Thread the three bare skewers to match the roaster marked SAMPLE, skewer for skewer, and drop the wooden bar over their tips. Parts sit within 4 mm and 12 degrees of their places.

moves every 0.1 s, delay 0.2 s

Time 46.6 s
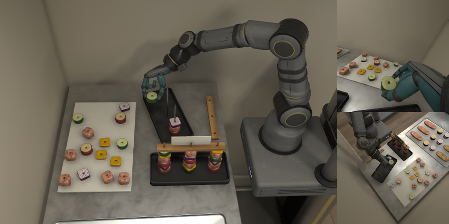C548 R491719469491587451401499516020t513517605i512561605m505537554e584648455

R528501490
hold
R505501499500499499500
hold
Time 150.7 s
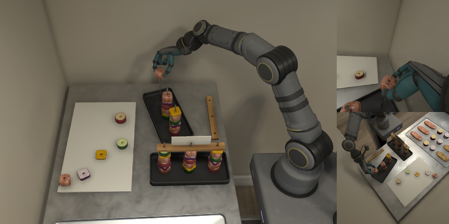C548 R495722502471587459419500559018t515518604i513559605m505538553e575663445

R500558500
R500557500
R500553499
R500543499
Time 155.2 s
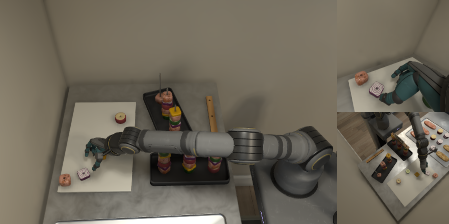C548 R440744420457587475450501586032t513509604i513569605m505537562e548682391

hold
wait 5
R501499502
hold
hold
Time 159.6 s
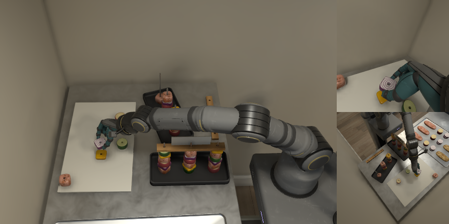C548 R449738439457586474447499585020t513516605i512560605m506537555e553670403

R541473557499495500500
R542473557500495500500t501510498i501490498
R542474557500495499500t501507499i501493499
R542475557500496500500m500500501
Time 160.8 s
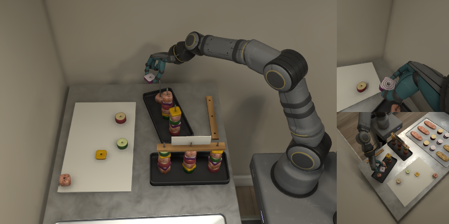C548 R489715492460586469438499578020t513516605i513560606m506538555e576656432

R508505511
R502502504
hold
hold
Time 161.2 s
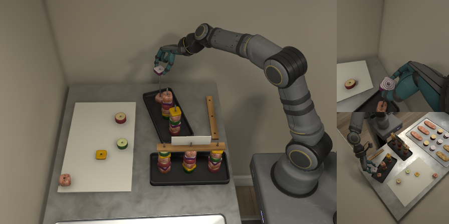C548 R495716501460586469438499578020t513516605i513560606m506538555e577657436

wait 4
R499500499
hold
hold
R500501500
R500503501
R500505501
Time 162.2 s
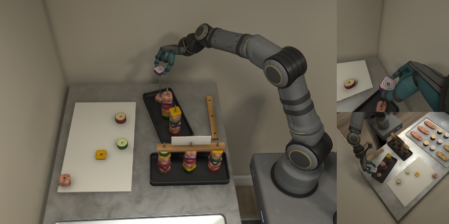C548 R495717501460586469438499578020t513516605i513560606m506538555e577657436

R500506501
R499506501
R499506500
R499505500
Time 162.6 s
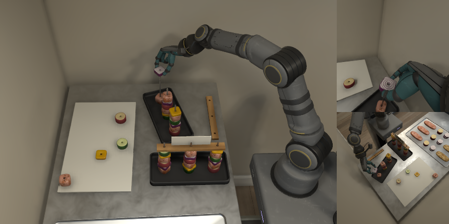C548 R495718502460586469438499578020t513516605i513560606m506538555e577657437

R500505500
R500504500
hold
hold
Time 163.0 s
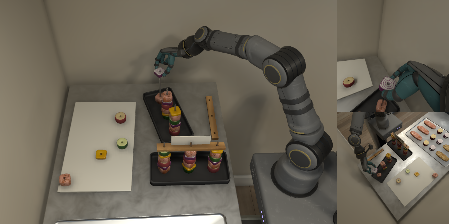C548 R495720502460586469438499578020t513516605i513560606m506538555e577658437

hold
hold
R500510500
R500522500
R500539500
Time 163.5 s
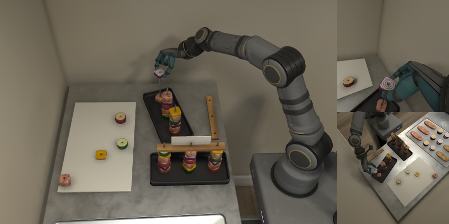C548 R495720502460586469438499578020t513516605i513560606m506538555e577658437

R500550500
R499556500
R500556500
R500547500
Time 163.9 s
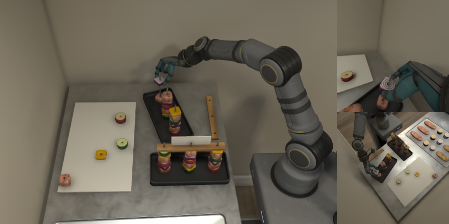C548 R495732502460586469438499578020t513516605i513560606m506538555e575660440

R500536500
R500521500
hold
hold
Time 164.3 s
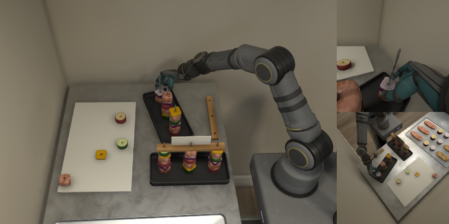C548 R495747502460586469438500578020t513516605i513560606m506538555e574665446

hold
hold
R499500500t500505499i500494499
R499501500t500502500i500498500
Rt500499500i500501500
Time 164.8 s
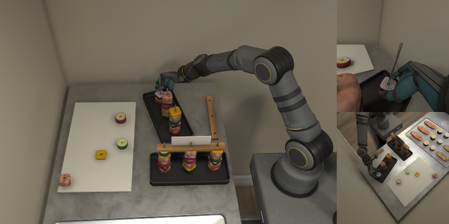C548 R495748502460586469438499578020t513516605i513560606m506538555e574666448

Rt500499500i500501500
Rt500498500i500502500
R500498500t500498500i500503500
R500487500t500495500i500507500m500500501
R500472499t500492500i501509500m500499504
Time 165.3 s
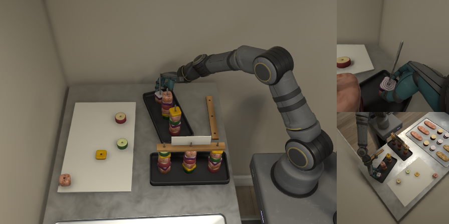C548 R495749502460586469438499578023t513514605i512562606m506538555e573666448

R501453499t500494500m500499506
R502439498t500497500
R505430497500501499500m500500504
R505431492500502499500
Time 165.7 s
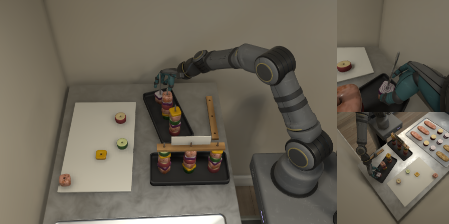C548 R495742502460586469438499578034t513508605i513571606m506537558e574663445

R493452480500504499500
R477478467500505500500
R459504460500506500500
R448519459500506500500
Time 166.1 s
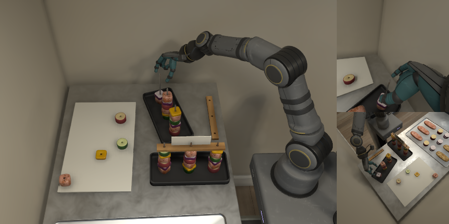C548 R496721500460587470439499579035t513507605i513572606m506537562e578657436

R443528461500507500500
R443534464500507500500
R447541468500507500500
R454546472500506500500
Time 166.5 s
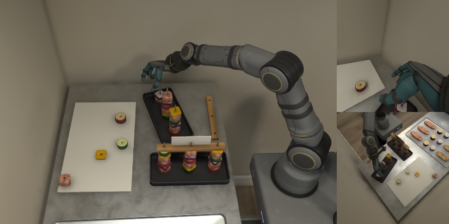C548 R482724488458587472445500583035t513507605i513572606m505537562e572657431

R467546480
R479541488
R490528494
hold
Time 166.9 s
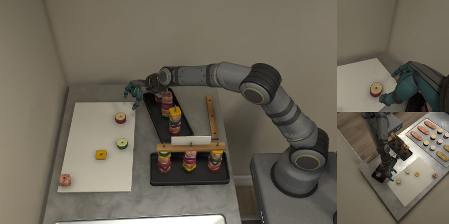C548 R467738478457587475450500587035t513507605i513572606m505537562e560665427

hold
hold
hold
hold
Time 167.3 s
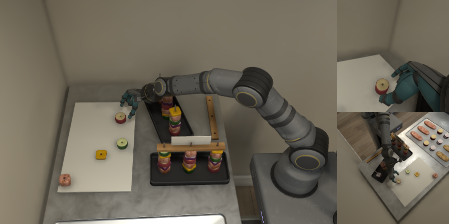C548 R464745477457587475451500587035t513507605i513572606m505537562e557668429

hold
R491509499i500503500
R483518498t500504500i500498500
R482526498t500501500i500500499
R487526499i500498500
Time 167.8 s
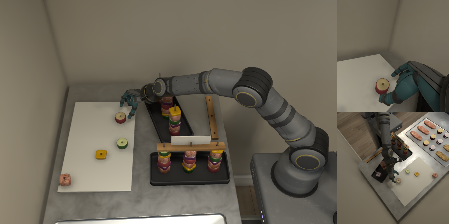C548 R463746477457587475451500587035t513507605i513573606m505537562e557669429

R494519500t500502500
Rt500499500i500499500
hold
Rt500499500
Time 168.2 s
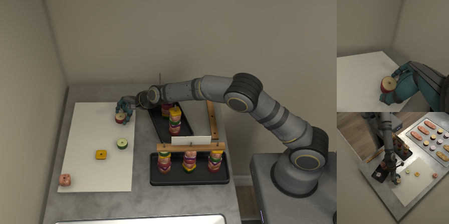C548 R459753476457587475451500587032t513509605i513571606m505537562e552675430

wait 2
R500501500t500504500i500495500
hold
Rt500504500
Rt500504500i500495500
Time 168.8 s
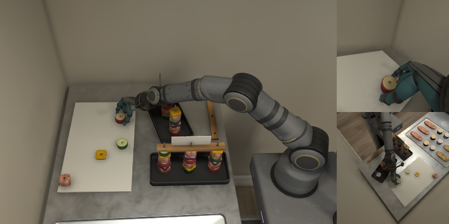C548 R459754476457587475451500587032t513509605i513570606m505537562e552675430

R500500500t500504500i500495500
Rt500504500i500495500
Rt500502499i500498499
R500498500t500507499i500493499m500500499
